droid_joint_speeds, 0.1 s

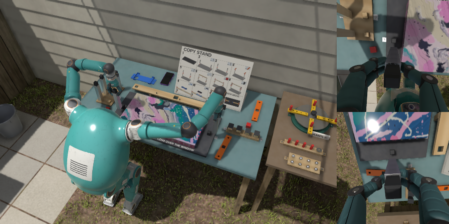R joints 111 115 -71 74 103 -101 -12, 423 -632 918, 1 0 -100, 100 -1 1, 24, tips 0 -21 145, 12 20 146, -12 20 146. L joints 130 64 -62 125 -66 100 4, 382 101 914, 1 1 -100, 1 -100 -1, 24, tips 0 21 145, 12 -20 146, -12 -20 146. Torso joints 293. Base. Camera -768 -876 2346, 59 29 -75, 40 -92 -4

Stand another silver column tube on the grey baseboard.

[-0.03, 0.09, -0.08, 0.37, 0.19, 0.17, 0.28, 0.93, 0.000, 0.000, 0.000, 0.000, 0.000, 0.000, 0.000, 0.000, 0.000, -0.14, -0.07, -0.03, -0.27, -0.20, 0.05, -0.25, 0.93, 0.000, 0.000, 0.000, 0.000, 0.000, 0.000, 0.000, 0.000, 0.000, 0.015, 0.000, 0.000, 0.00]
